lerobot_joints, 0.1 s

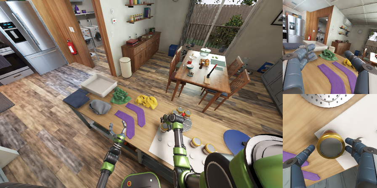R joints 14 -2 99 26 -67 137, 502 -283 973, -1 0 -100, -90 -43 1, 79, tips 0 -49 145, 12 47 147, -12 48 147. L joints -12 -24 96 144 -36 -57, 499 145 1113, 98 15 17, 13 -99 11, 76, tips 0 47 145, 12 -46 147, -12 -47 147. Torso joints 826. Base. Camera 113 -10 1834, 70 -8 -71, -11 -99 0
{"right_j1.pos": 14.3, "right_j2.pos": -1.8, "right_j3.pos": 99.0, "right_j4.pos": 26.1, "right_j5.pos": -67.0, "right_j6.pos": 136.6, "right_grip.pos": 63, "right_thumb_x.pos": 0.0, "right_thumb_y.pos": -48.8, "right_thumb_z.pos": 145.2, "right_index_x.pos": 11.5, "right_index_y.pos": 47.4, "right_index_z.pos": 146.8, "right_middle_x.pos": -11.5, "right_middle_y.pos": 47.5, "right_middle_z.pos": 146.7, "left_j1.pos": -11.6, "left_j2.pos": -24.2, "left_j3.pos": 96.0, "left_j4.pos": 144.2, "left_j5.pos": -35.9, "left_j6.pos": -56.6, "left_grip.pos": 61, "left_thumb_x.pos": 0.0, "left_thumb_y.pos": 47.2, "left_thumb_z.pos": 145.3, "left_index_x.pos": 11.5, "left_index_y.pos": -45.9, "left_index_z.pos": 147.2, "left_middle_x.pos": -11.5, "left_middle_y.pos": -46.8, "left_middle_z.pos": 146.9, "t1.pos": 826.1, "forward.pos": 0.0, "left.pos": 0.0, "turn_left.pos": 0.0}

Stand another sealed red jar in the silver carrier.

{"right_j1.pos": 14.3, "right_j2.pos": -1.8, "right_j3.pos": 98.8, "right_j4.pos": 26.2, "right_j5.pos": -66.9, "right_j6.pos": 136.2, "right_grip.pos": 63, "right_thumb_x.pos": 0.0, "right_thumb_y.pos": -48.9, "right_thumb_z.pos": 145.2, "right_index_x.pos": 11.5, "right_index_y.pos": 47.8, "right_index_z.pos": 146.8, "right_middle_x.pos": -11.5, "right_middle_y.pos": 47.9, "right_middle_z.pos": 146.7, "left_j1.pos": -11.6, "left_j2.pos": -24.2, "left_j3.pos": 96.0, "left_j4.pos": 144.2, "left_j5.pos": -35.9, "left_j6.pos": -56.7, "left_grip.pos": 61, "left_thumb_x.pos": 0.0, "left_thumb_y.pos": 47.5, "left_thumb_z.pos": 145.3, "left_index_x.pos": 11.5, "left_index_y.pos": -45.5, "left_index_z.pos": 147.2, "left_middle_x.pos": -11.5, "left_middle_y.pos": -46.5, "left_middle_z.pos": 146.9, "t1.pos": 826.1, "forward.pos": 0.1, "left.pos": 0.1, "turn_left.pos": 0.0}
